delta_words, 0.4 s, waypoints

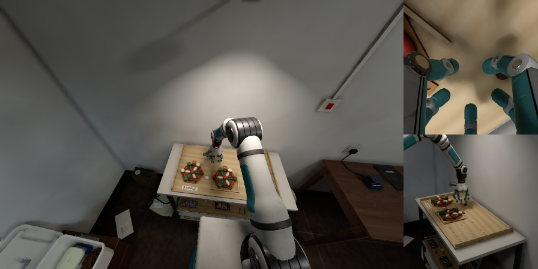R 103 873 607, 0 100 0, 34 0 94, 57, tips 0 -37 147, 35 -11 147, 22 29 146, -22 30 147, -35 -11 147. Base. Camera 953, 0 71 70, 100 0 0

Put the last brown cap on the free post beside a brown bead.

R left 25 down 13 away 50 cw 5 open 1t500500500i500500500m500501500r500500500l500500500
